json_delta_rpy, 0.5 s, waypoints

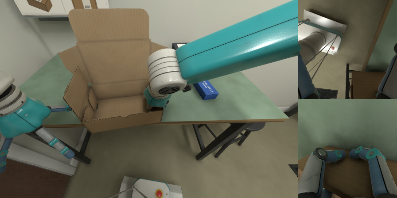R 429 27 826, 44 11 -89, -81 47 -34, 12, tips 0 -14 120, 14 0 120, 0 11 119, -11 0 119. L 239 286 859, -1 0 -100, 42 91 0, 126, tips 0 96 107, 96 0 108, 0 -97 107, -99 0 106. Base. Head 8 48. Camera 153 11 1142, 66 9 -74, 14 -99 0

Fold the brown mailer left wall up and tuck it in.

{"right": {"position": {"x": -3.4, "y": -0.1, "z": -16.0}, "rotation": {"roll": -0.6, "pitch": -2.7, "yaw": -0.6}, "grip": 0.00, "thumb": {"thumb_x": 0.0, "thumb_y": 13.3, "thumb_z": -8.2}, "index": {"index_x": -22.6, "index_y": 0.0, "index_z": -15.0}, "middle": {"middle_x": 0.0, "middle_y": -18.5, "middle_z": -13.1}, "ring": {"ring_x": 19.0, "ring_y": 0.0, "ring_z": -13.4}}, "left": {"position": {"x": 16.0, "y": 1.1, "z": 39.4}, "rotation": {"roll": 0.0, "pitch": 0.0, "yaw": -2.1}, "thumb": {"thumb_x": 0.0, "thumb_y": -7.4, "thumb_z": 6.8}, "index": {"index_x": -7.7, "index_y": 0.0, "index_z": 5.3}, "middle": {"middle_x": 0.0, "middle_y": 8.8, "middle_z": 5.4}, "ring": {"ring_x": 5.6, "ring_y": 0.0, "ring_z": 4.3}}, "head": {"pan": 0.1, "tilt": 0.0}}
